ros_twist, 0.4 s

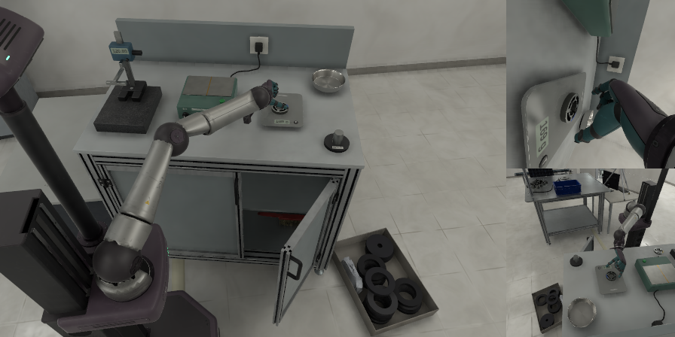R 596 663 486, 75 28 -60, -36 93 0, 64, tips 15 -7 124, 15 100 125, 6 43 74, -10 40 66, -21 39 59. Camera 345 -457 1341, 9 66 -74, 99 -13 0

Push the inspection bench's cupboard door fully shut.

twist: {linear: {x: 0.027, y: -0.073, z: -0.001}, angular: {x: 0.00, y: 0.00, z: 0.04}}
gripper: {position: 0.064}
thumb: {thumb_x: 0.000, thumb_y: 0.000, thumb_z: 0.000}
index: {index_x: 0.000, index_y: 0.000, index_z: 0.000}
middle: {middle_x: 0.000, middle_y: 0.000, middle_z: 0.000}
ring: {ring_x: 0.000, ring_y: 0.000, ring_z: 0.000}
little: {little_x: 0.000, little_y: 0.000, little_z: 0.000}
